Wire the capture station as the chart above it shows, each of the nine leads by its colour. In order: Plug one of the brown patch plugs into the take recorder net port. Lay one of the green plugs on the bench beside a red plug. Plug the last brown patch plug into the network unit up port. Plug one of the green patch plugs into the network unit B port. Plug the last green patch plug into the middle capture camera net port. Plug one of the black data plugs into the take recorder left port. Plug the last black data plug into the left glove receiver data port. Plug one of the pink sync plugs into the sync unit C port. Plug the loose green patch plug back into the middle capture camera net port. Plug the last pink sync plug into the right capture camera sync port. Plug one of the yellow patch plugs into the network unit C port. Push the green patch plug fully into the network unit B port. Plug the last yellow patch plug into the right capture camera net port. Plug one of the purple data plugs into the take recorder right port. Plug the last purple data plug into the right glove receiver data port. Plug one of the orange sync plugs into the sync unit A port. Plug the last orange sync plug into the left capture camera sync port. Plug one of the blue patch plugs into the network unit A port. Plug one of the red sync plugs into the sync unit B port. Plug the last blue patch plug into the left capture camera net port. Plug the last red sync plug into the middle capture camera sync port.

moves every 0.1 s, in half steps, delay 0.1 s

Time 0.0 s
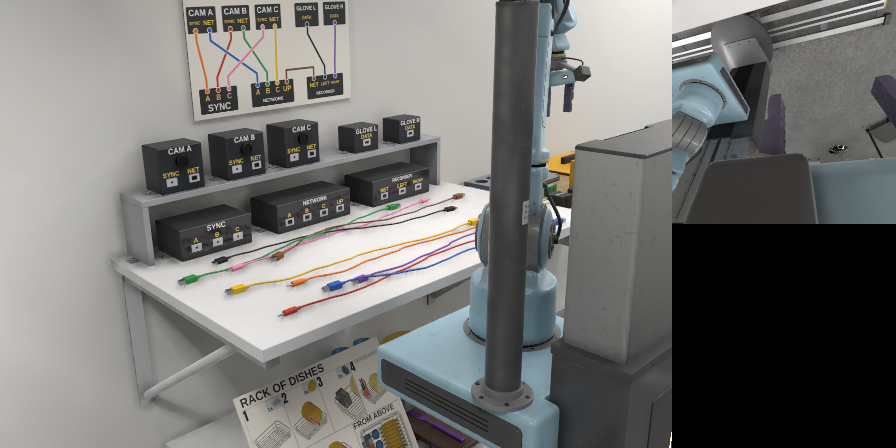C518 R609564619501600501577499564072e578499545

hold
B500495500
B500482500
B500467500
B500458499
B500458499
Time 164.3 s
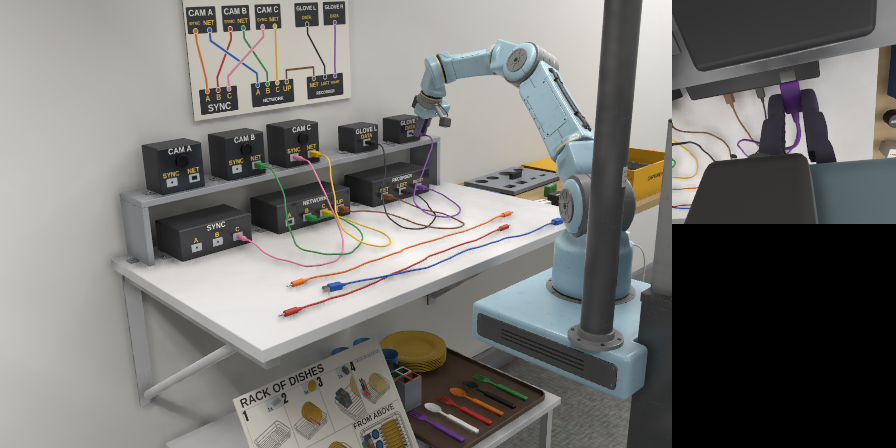C518 R553593737473591533577500564014e607542650

hold
hold
hold
hold
R498500502
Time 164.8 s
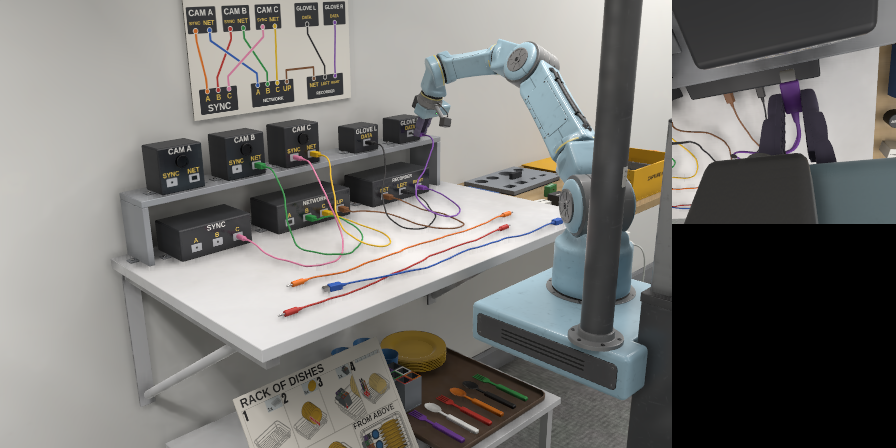C518 R553593736473591533577500564014e607542649

R496500504
R496502506
R496502506
R494500508
R494500508
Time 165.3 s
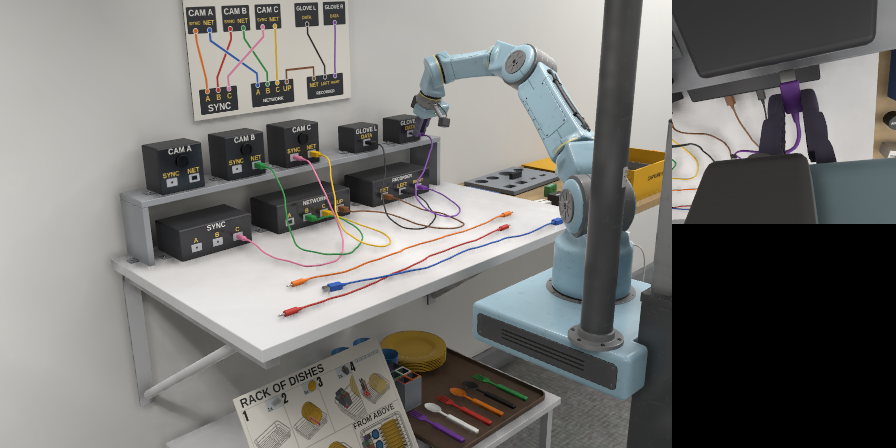C518 R552593738473591532577500564014e606544650

R494502506
R494500506
R492500506
R490500509
R491502511
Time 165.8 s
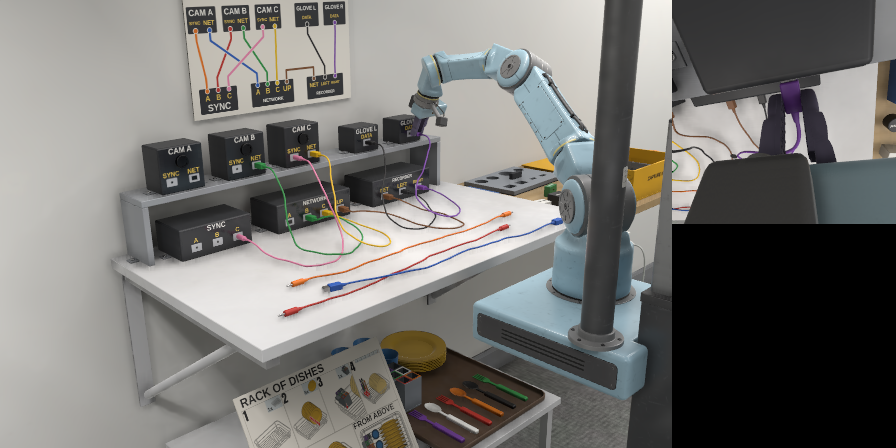C518 R551593739473591532577500564014e603546652

R491502513
R489502513
R489502513
R489502511
hold
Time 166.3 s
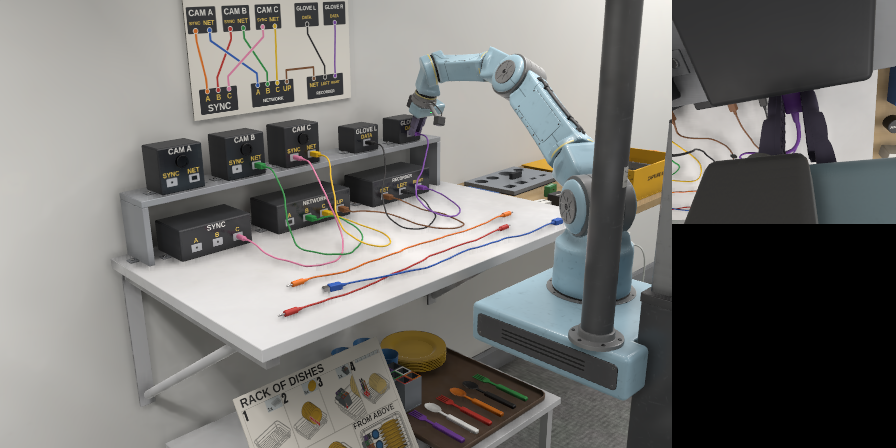C518 R550593741474591532577500564014e601549653

hold
R494502506
R498502502504498504510
R498502502502500502507
hold
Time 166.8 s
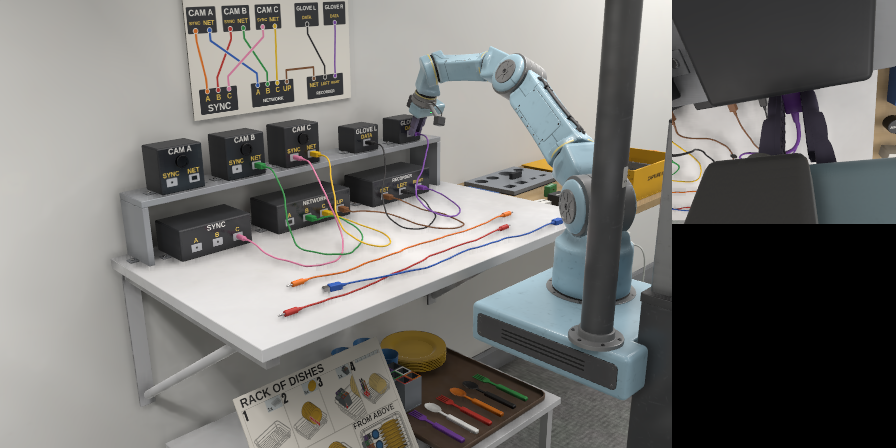C518 R550593741473591532577500564014e602548652

hold
R502496498
R506482492500498500500
R511466481500496500500e523474489
R528460460500488500500
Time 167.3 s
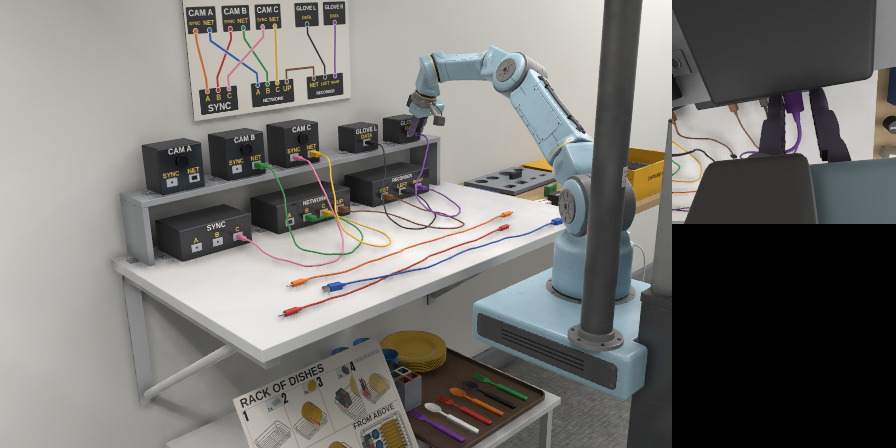C518 R550592740473591532577500564022e602547652

R542460439500476500500
R545462417500468502500
R532472404500466502496
R516484395500464500500
R498494392500464500500
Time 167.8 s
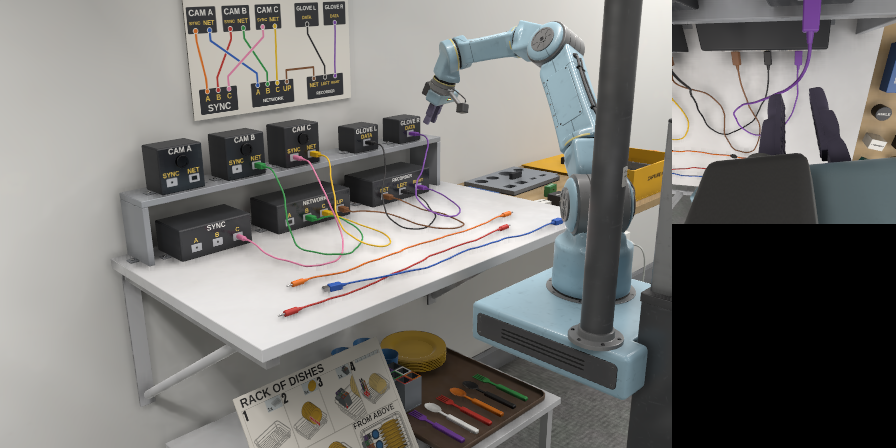C518 R559582722466590526561500579021e620530640

R480504395498466500500
R472510393498468500500e524472463
R468512394498468500500e520476467
R470512396498468500500e514478469
R470512402500470500500e508480473
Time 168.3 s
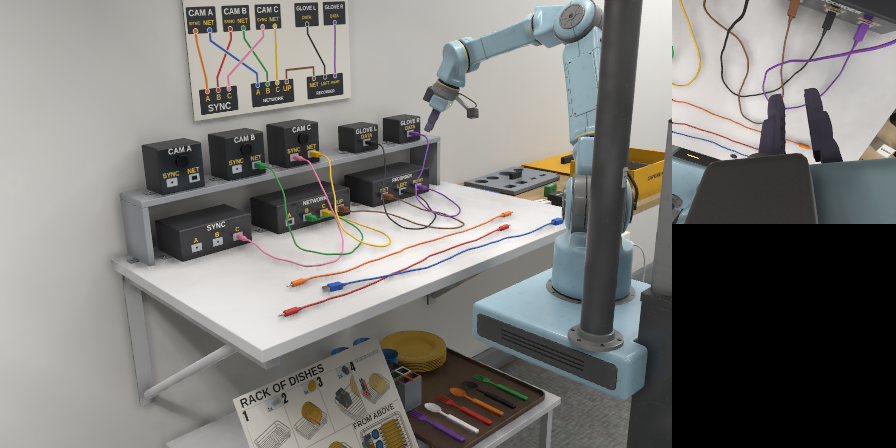C518 R553583693460591514533500594018e629519628

R473512413500474500500
R480506435498480500500
R487504457498486500500
R493502478
hold
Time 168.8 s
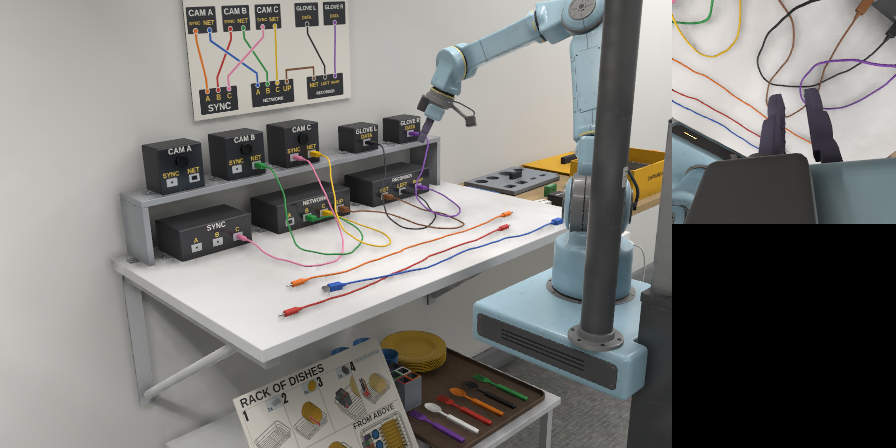C518 R547586672458591505512500599018e630515622

hold
R500500500
B500501500
B500507500
B500516500
B500528500
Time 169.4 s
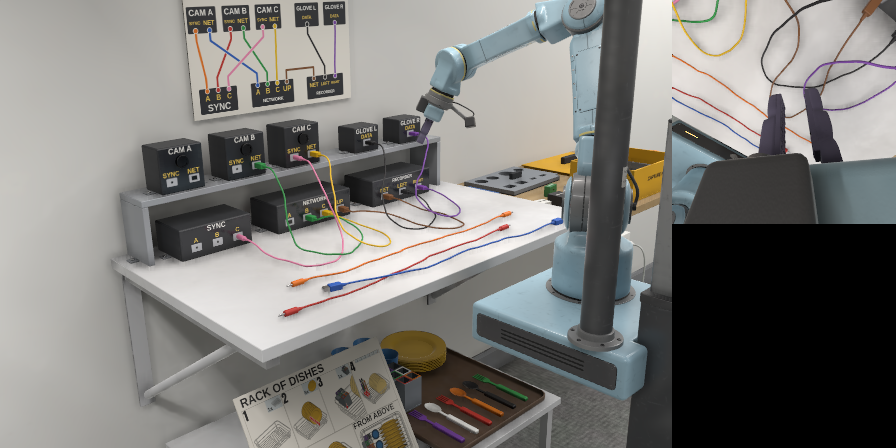C518 R546586671458591505512500599018e629515621

B500539500
B500548500
B500554500
B500559500
B500562500
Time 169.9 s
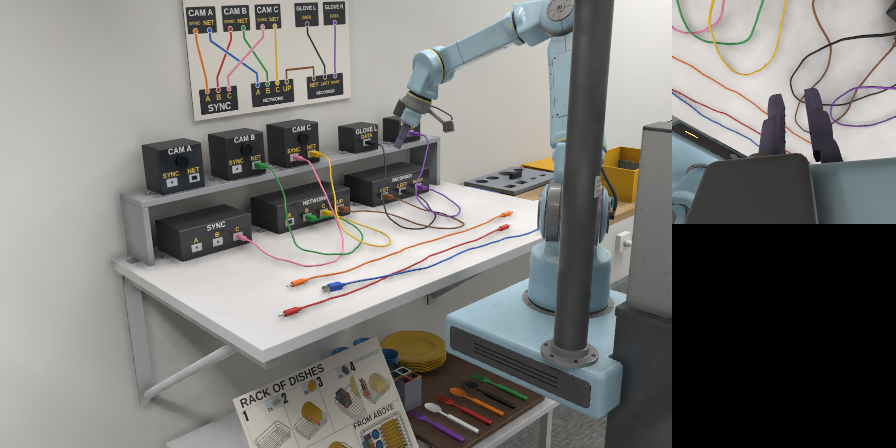C518 R529586656458591505512500599018e612515607

B500562500
B500560500
B500557500
B500551500
B500542500
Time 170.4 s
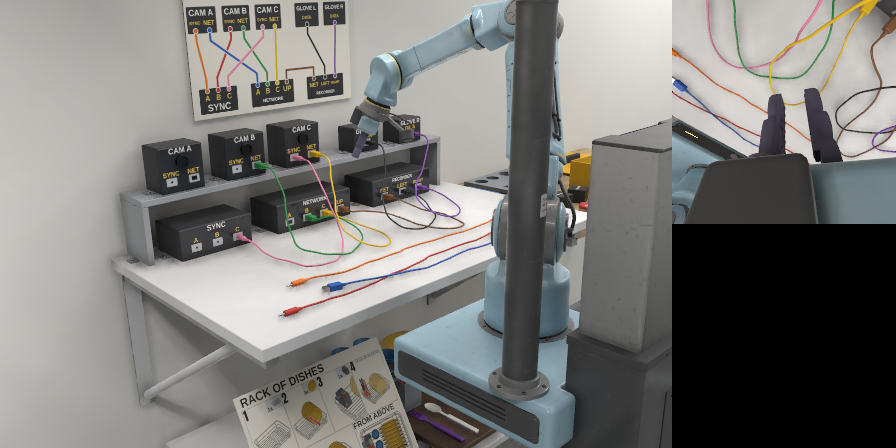C518 R503586635458591505512500599018e586515586

B499533499
B499523500
B501512500
hold
hold
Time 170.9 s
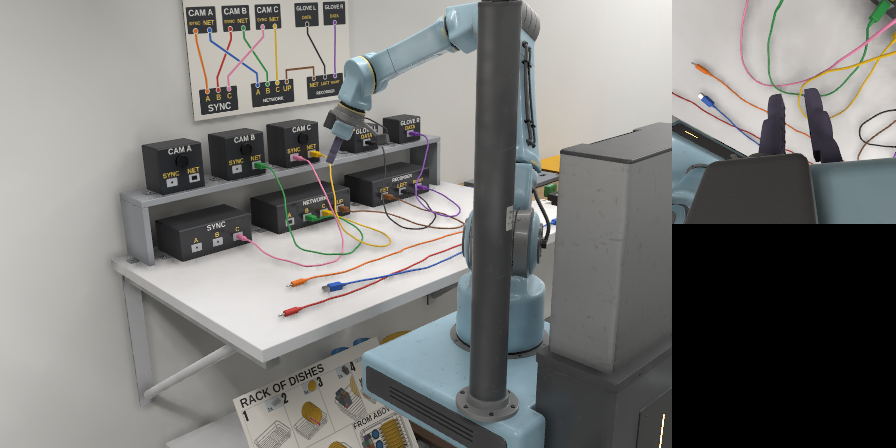C518 R491586624458591505512500599018e574515575

hold
hold
hold
R500502498
R495510486500494500500
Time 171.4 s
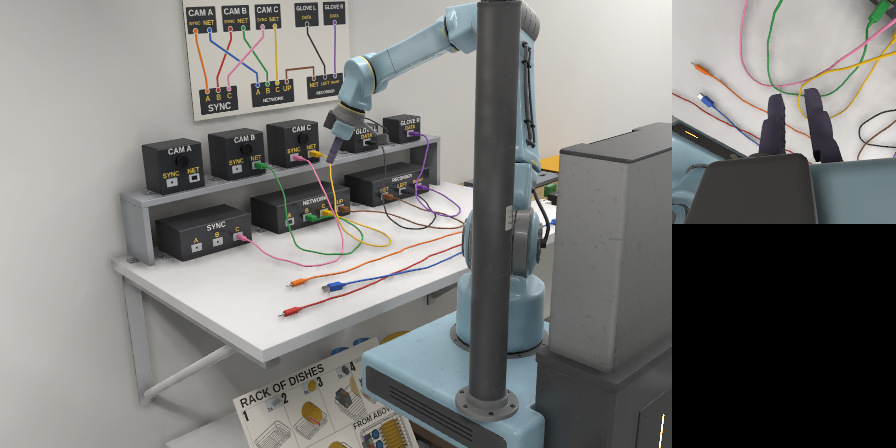C518 R491586625458591505512500599018e574515576

R490518469500488500500
R485530451500482500500
R482540433500476500500
R477548423500474500500
R475550419500472500500
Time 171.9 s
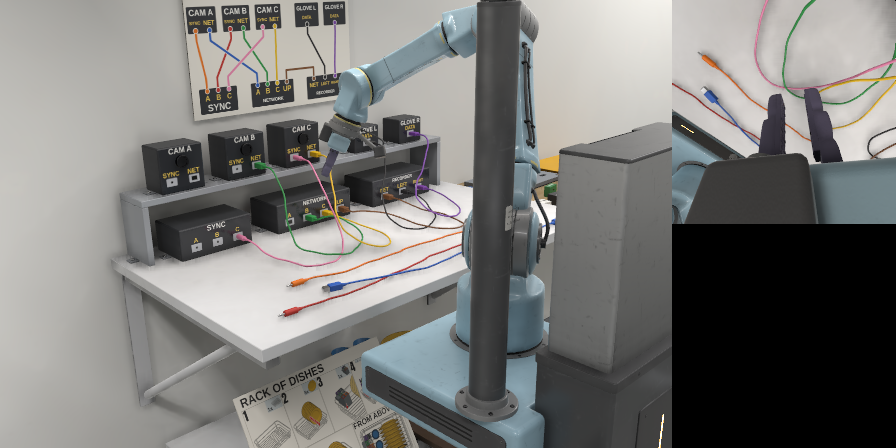C518 R488592614458591499498500600018e574515576

R475552417500470500500
R477552417500468500500
R477552417500470500500
R477554415500470500500
R477554419500470500500
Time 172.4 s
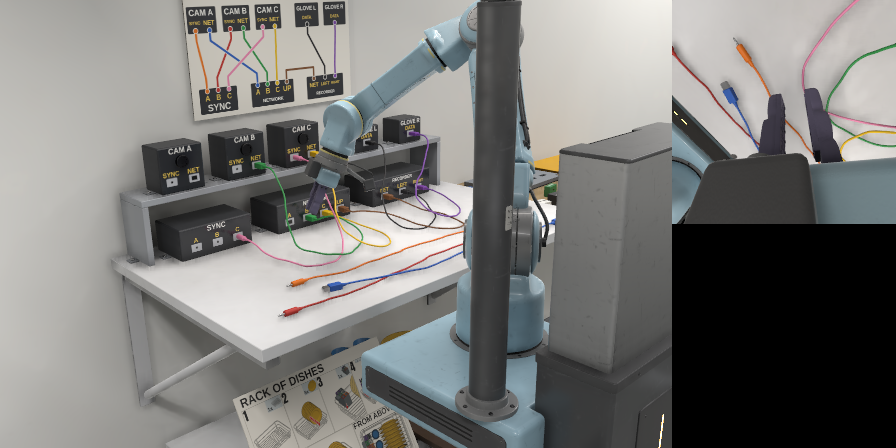C518 R480607591460591487470500595018e568518581

R479560423500468500500
R484566441500470500500
R490566461500472500500
R495552480500480500500
R500536492500488500500
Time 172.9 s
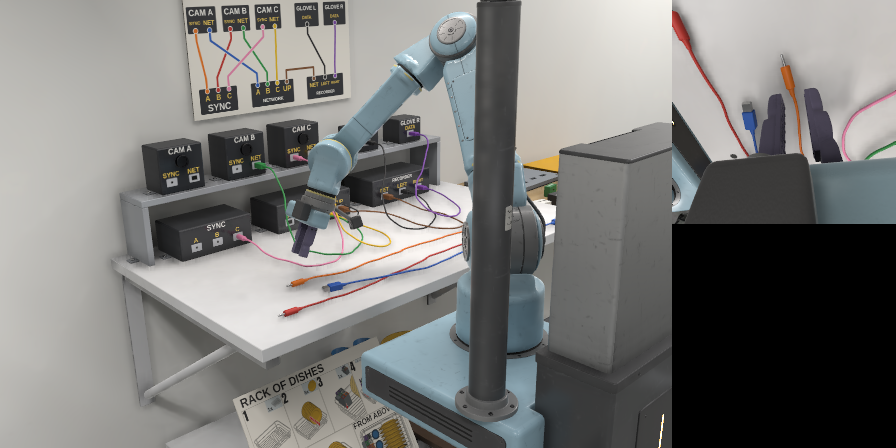C518 R475624574465591477444500583018e555525588

R502518498500494500500
hold
R500500500
hold
hold
hold
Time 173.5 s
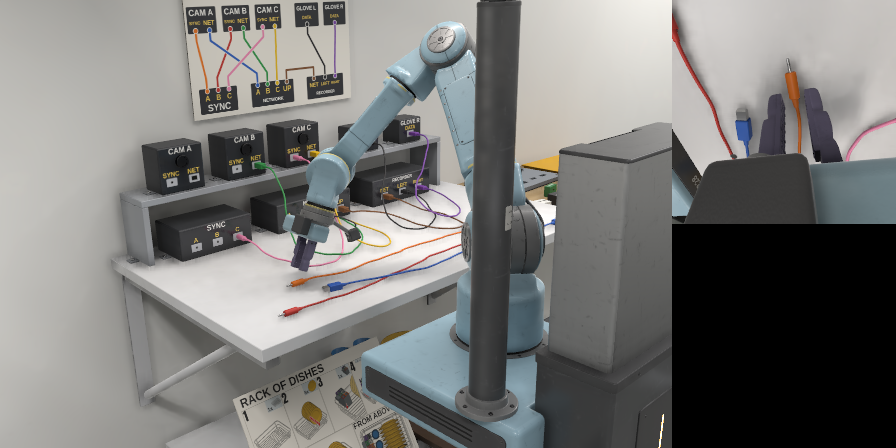C518 R475629573467591475439500580018e552528591

R502500502
hold
hold
hold
R498510498
R496522496
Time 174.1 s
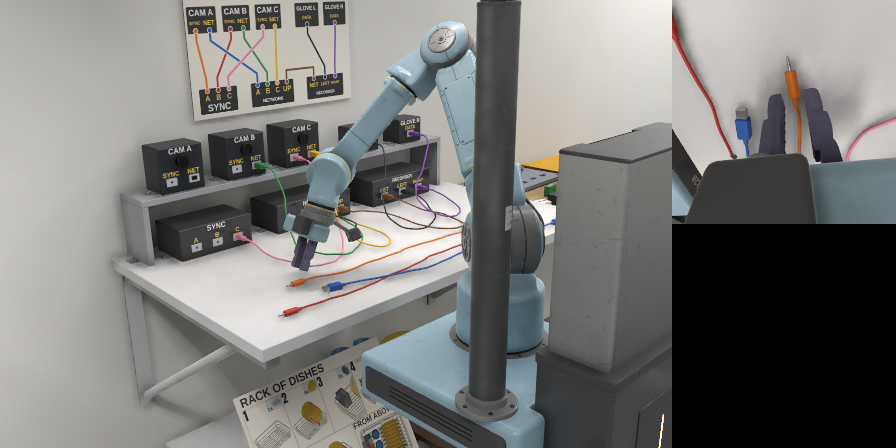C518 R475629573466591475440500580018e552528591

R496528496
R498526498
R500520498
R500516500
R500510500
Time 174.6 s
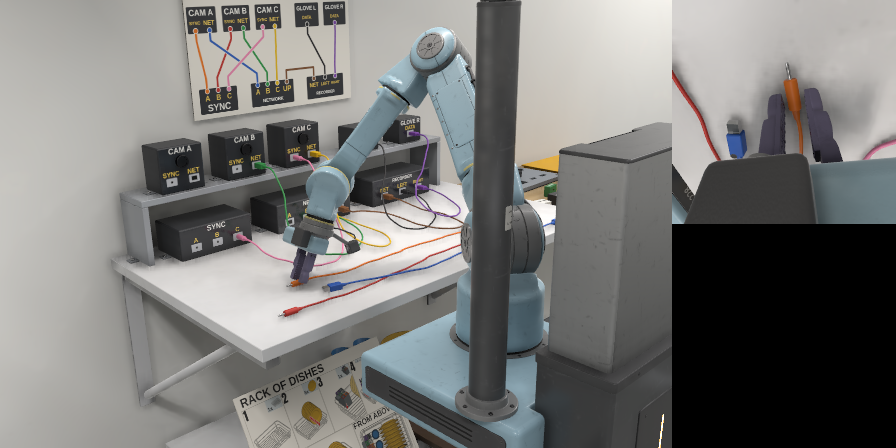C518 R475636572467591475439500580018e548530593

hold
hold
R500500500500500500482
hold
hold
hold
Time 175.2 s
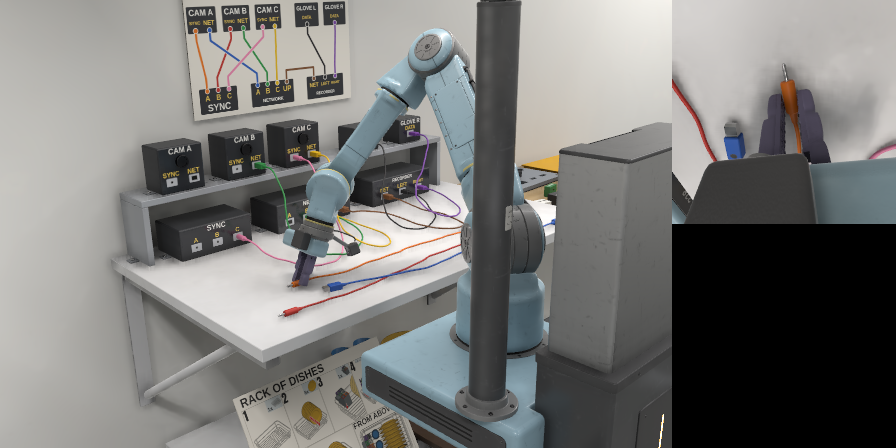C518 R475637572467591475439500580011e547531593

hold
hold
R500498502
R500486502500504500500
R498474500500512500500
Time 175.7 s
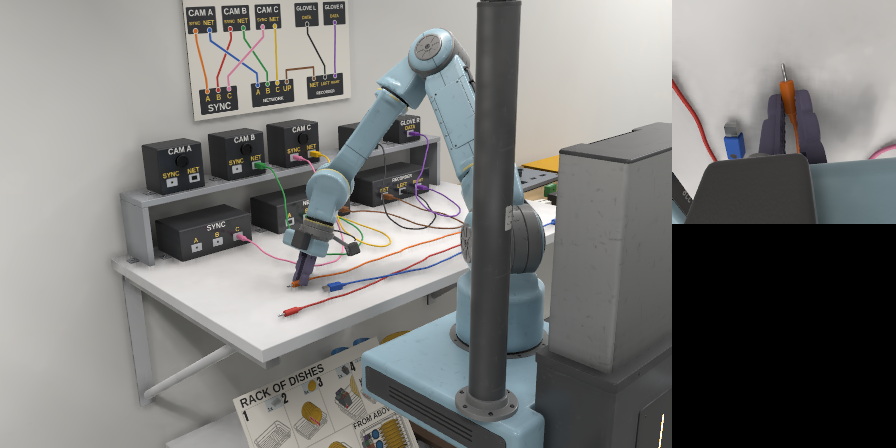C518 R475636572467591475439500580010e547531593

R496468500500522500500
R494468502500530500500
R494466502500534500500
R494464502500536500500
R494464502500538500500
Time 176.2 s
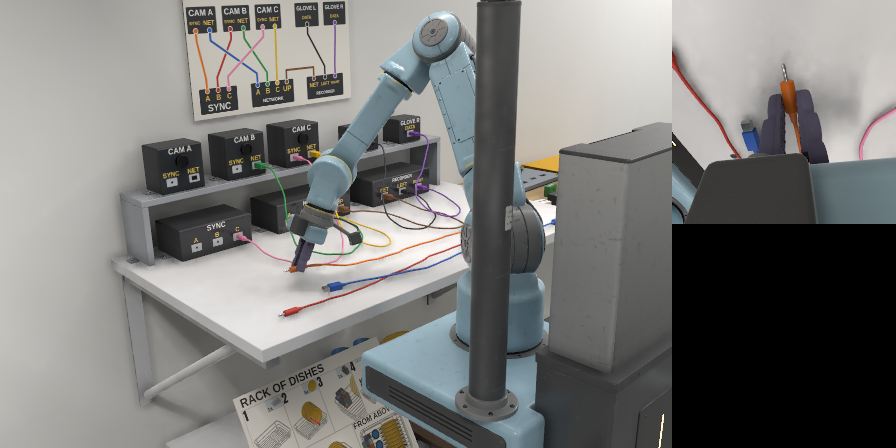C518 R474628573462591482459500591011e548522584

R494466504500538500500
R490470505500538500500
R484474503502538500500
R476484503502538500500
R470494506500538500500
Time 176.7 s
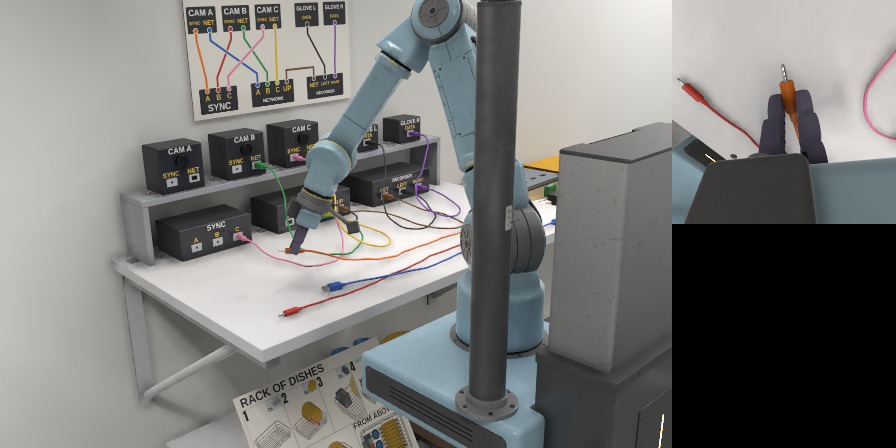C518 R472620574458591496490500600010e545511567

R466498508500538498500
R464498506502538498500e445494449
R464498504502538500500e449498451
R464500506502538500500e449500451
R464500506502538500500
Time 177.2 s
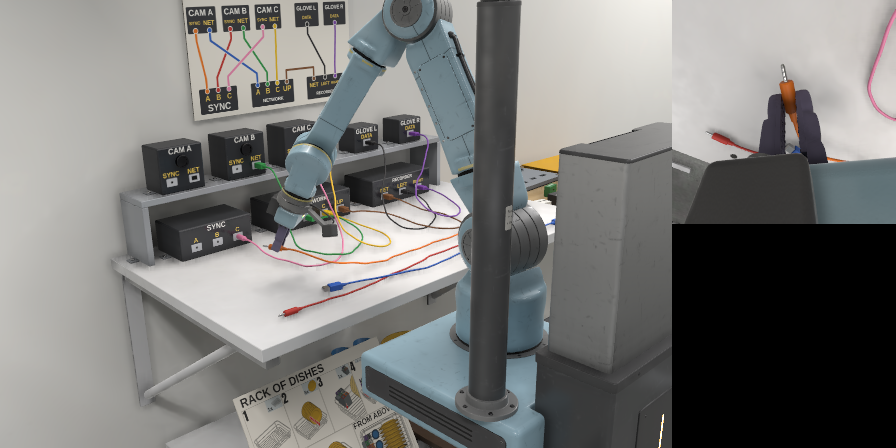C518 R463618575460591511526500596010e531508553

R464500506500538500500
R464500506500538500500
R462500508502540500500
R451506521502538500500
R440514540500534500500
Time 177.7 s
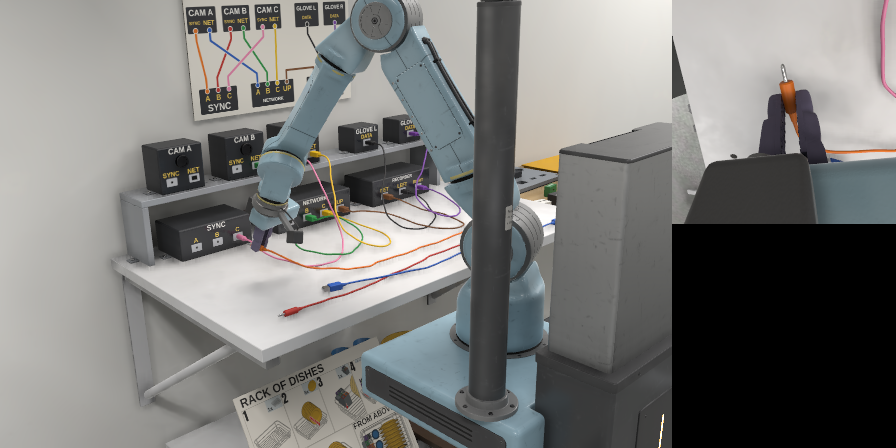C518 R452618577467591526562500578010e516510541

R431522560500524500500
R428528570500514500500
R428532576
R431532580
R436528576
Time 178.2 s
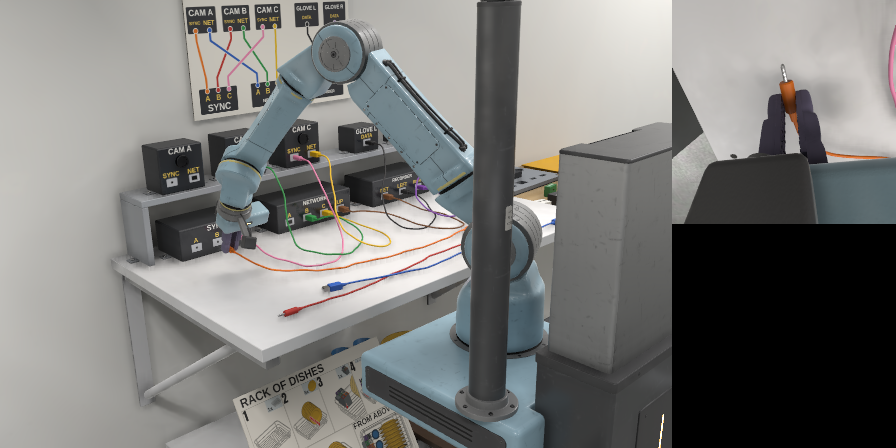C518 R433625594473591532577500564010e500523548

R442526570500500502500
R455522553
R470514536
R487506517
R496502504
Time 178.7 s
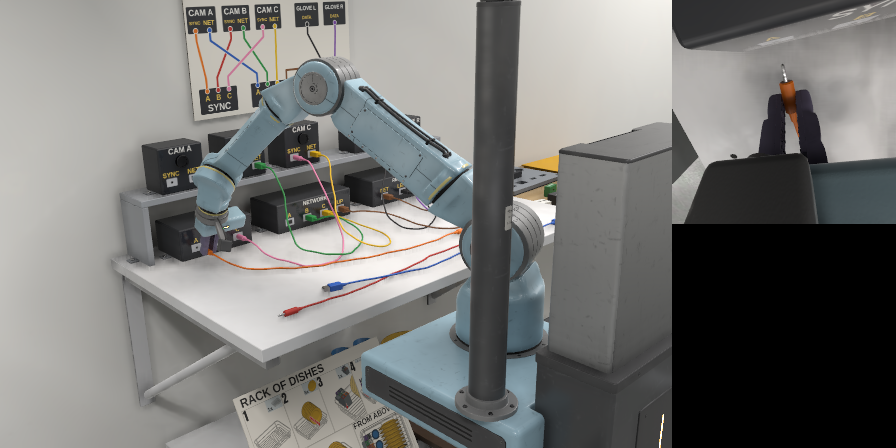C518 R420631610473591532577500564010e492538561

hold
hold
hold
R498500500494500494500
R496500502489500491500
R494500504492500492500
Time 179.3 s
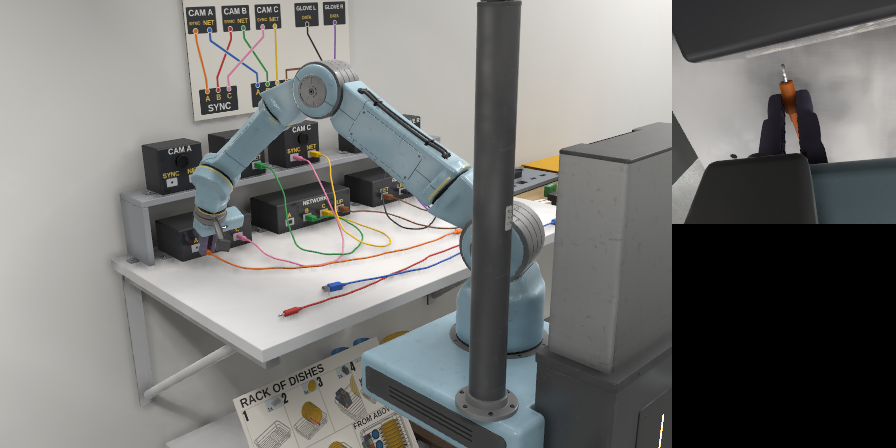C518 R420631611473591532577500564010e492539562

R494500502
R494500506
R494500508
R492500508
R492500506
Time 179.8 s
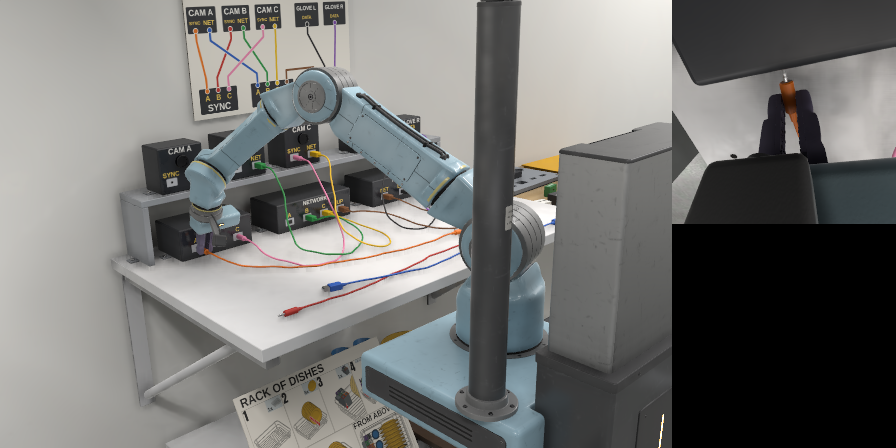C518 R418631612477594527577500564010e491542565

R492500508
R492500508
R491500511
R491500511
R491500511
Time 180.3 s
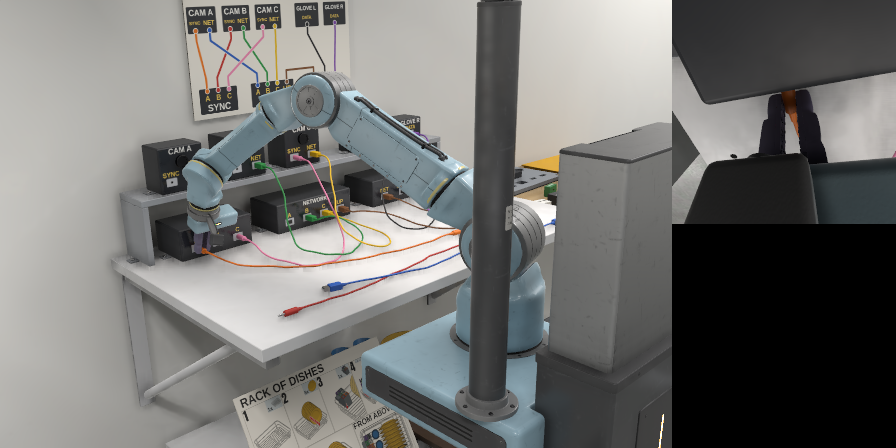C518 R416631614478594527577500564010e490544566

R489500513
R487500515
R489500515
R491500513
hold
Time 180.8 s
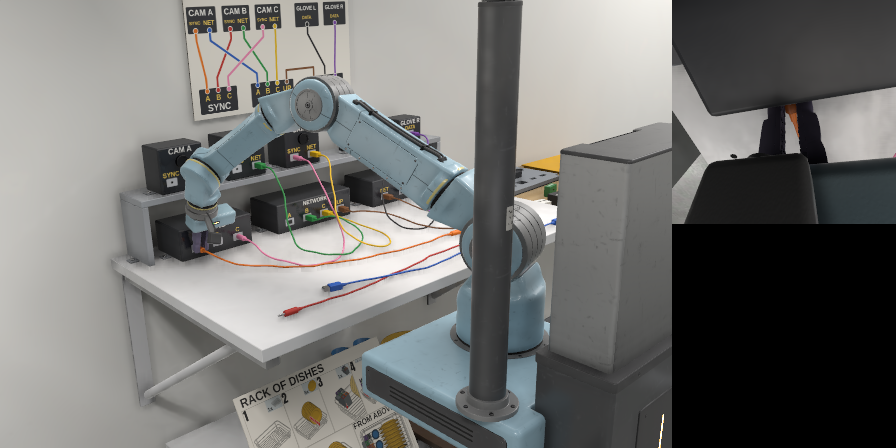C518 R415631615479594526577500564010e490546567

hold
R494500508
R496500504504500504511
R498500502
hold
R500500502
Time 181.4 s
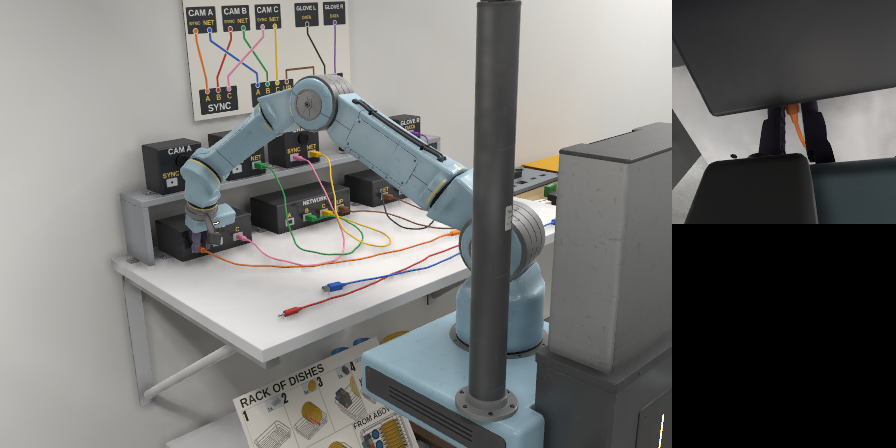C518 R415631615478594527577500564019e490546567

R500498500500500500500
R504482496
R509462485500504500500
R526450466500512500500
R543448449502522500500
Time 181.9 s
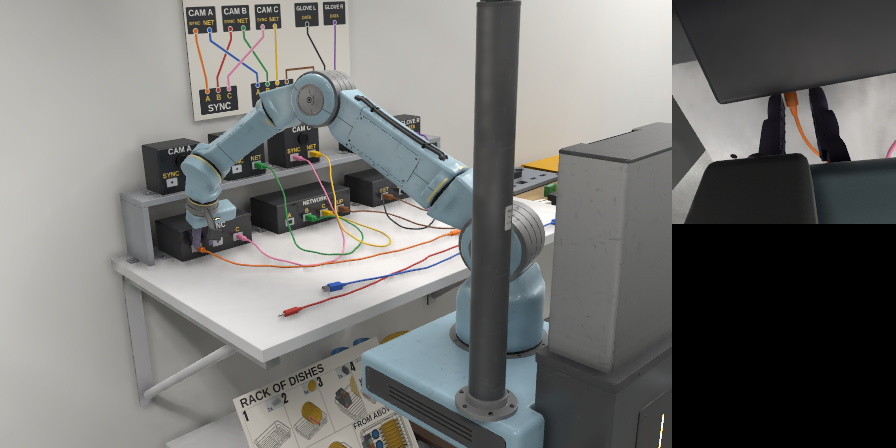C518 R416627614478593528578500563021e491542565

R561444440502528500500
R569446442502532500496
R586456463500536500500e547434447
R599470488500536500500e552444465
R605488516502534500500e545458481
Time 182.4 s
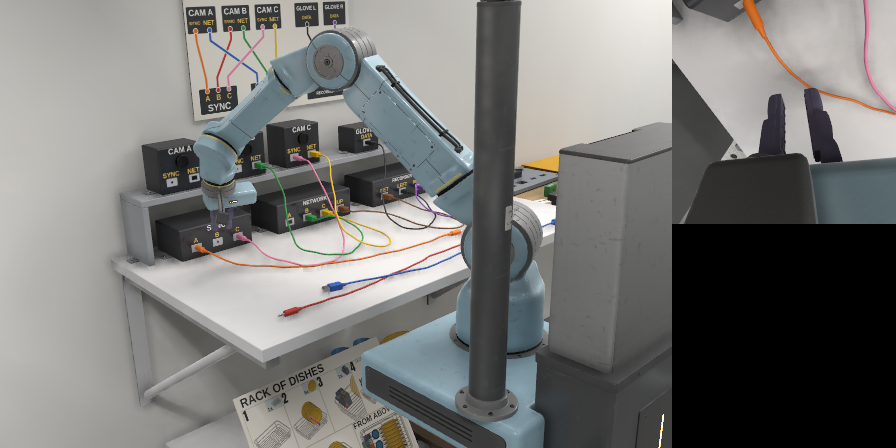C518 R430614601484593533590500544018e501523549

R604502532502532500500
R607506540500534498500
R607506542500532498500
R603506540502532500500
R605506542502532500500
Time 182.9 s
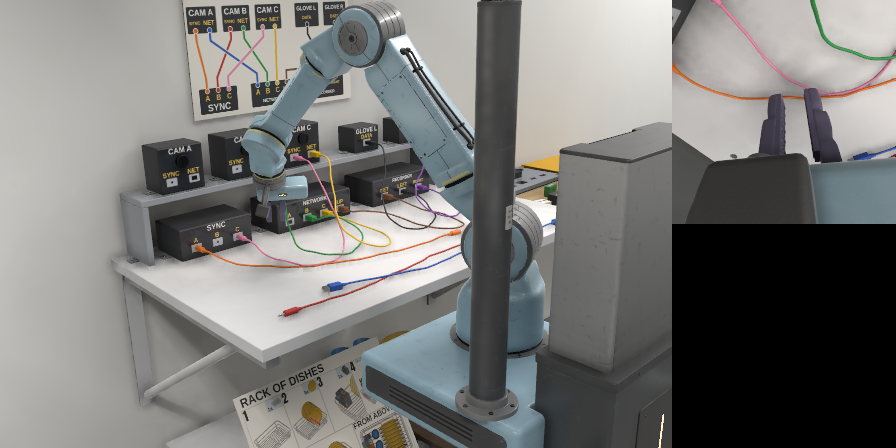C518 R462613608496593538599500510017e511515546

R605504540502532500500
R605506540502532498500
R602506538500530498500
R602506538500530500500
R603506540502532500500
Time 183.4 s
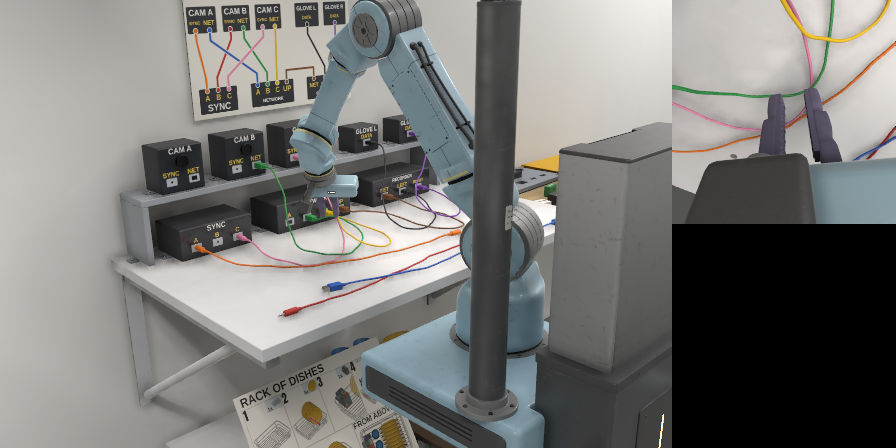C518 R491614618508592538598500480017e519511549

R603506540502532498500
R604506538502532498500
R602506538502530500500
R602506538500530500500
R602506538500532498500
